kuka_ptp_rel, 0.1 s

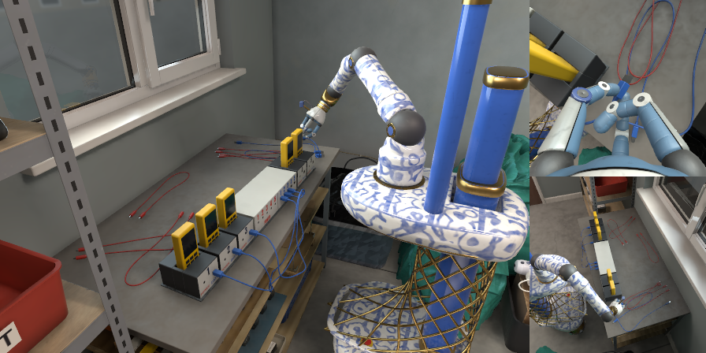R joints 47 58 -6 72 49 68 8, 535 -328 869, 44 48 -76, 19 -88 -44, 12, tips 0 -6 143, -18 -10 95, -5 15 147. Torso joints 528. Base. Camera -62 1135 1501, 42 -78 -47, -89 -46 -4

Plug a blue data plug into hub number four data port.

PTP_REL {A1 1.75, A2 -1.01, A3 -1.38, A4 3.69, A5 1.05, A6 2.52, A7 -2.73}
GRIP(13.3)
SET_torso({t1 1.0})
